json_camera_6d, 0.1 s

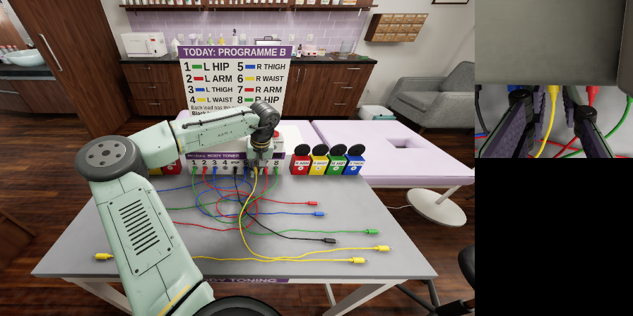R 72 47 669, 0 66 75, 100 0 0, 18. Base. Head 0 39. Camera 511, 0 -78 -63
{"arm": {"position": [0.072, 0.047, 0.669], "rotation": [-0.004, -0.751, 0.661, 1.000, -0.002, 0.004], "gripper": 0.018}, "base": [0.000, 0.000, 0.000], "head": [-0.001, 0.680]}

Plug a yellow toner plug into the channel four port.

{"arm": {"position": [0.076, 0.042, 0.648], "rotation": [-0.005, -0.751, 0.660, 1.000, -0.002, 0.004], "gripper": 0.018}, "base": [0.000, 0.000, 0.000], "head": [-0.002, 0.680]}
